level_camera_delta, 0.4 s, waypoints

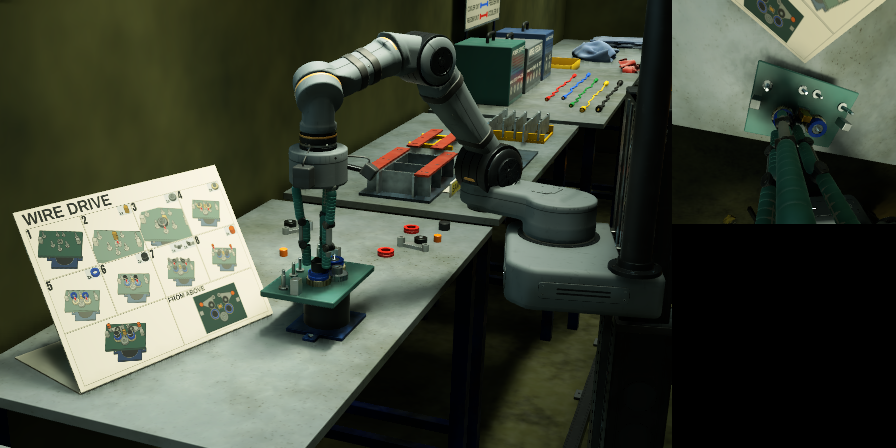R -26 557 1544, 1 100 2, -60 -1 80, 27. Base. Camera 699, 0 31 95, 100 -1 0

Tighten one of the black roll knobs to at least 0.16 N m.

R499500500500598501490 B500500499
